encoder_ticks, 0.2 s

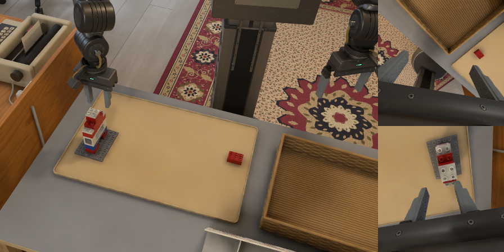R joints 116 60 -125 93 -77 12 -43, 495 -505 195, 0 0 -100, -27 -96 0, 46. L joints 138 11 -139 102 -44 39 -166, 528 160 333, 0 0 -100, 31 -95 0, 110. Torso joints 756. Camera 1373 -275 1087, -67 3 -74, -3 100 7
3367,2726,626,3111,1174,2185,1558,46,3620,2170,463,3204,1546,2495,158,110,756

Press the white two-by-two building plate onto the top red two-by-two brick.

3413,2722,621,3250,1170,2185,1692,46,3618,2169,463,3203,1546,2494,158,110,757
